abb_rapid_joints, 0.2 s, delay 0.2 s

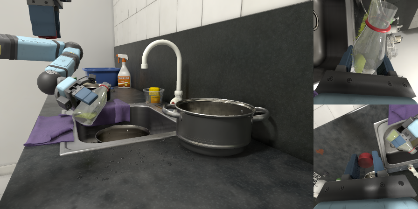R joints 107 -12 -89 55 -74 97 -148, 604 183 448, 0 0 -100, -59 81 0, 32. L joints 83 72 -104 130 0 -56 -29, 569 346 260, 94 -3 -34, 27 -56 79, 53. Torso joints 270. Camera 953 -129 395, -35 91 -22, 93 36 0
T_ROB_R: MoveAbsJ [107.1,-12.0,-89.3,55.2,-74.5,97.0,-148.0], vmax, fine, tool0;
T_ROB_R: g_MoveTo 31.5;
T_ROB_L: MoveAbsJ [83.2,71.7,-104.1,129.9,-0.3,-55.8,-29.3], vmax, fine, tool0;
T_ROB_L: g_MoveTo 52.5;
Set_torso [270.2];

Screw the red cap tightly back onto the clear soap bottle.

T_ROB_R: g_MoveTo 23.6;
T_ROB_L: MoveAbsJ [77.4,81.1,-101.3,127.4,-7.1,-38.5,-10.7], vmax, fine, tool0;
T_ROB_L: g_MoveTo 47.8;
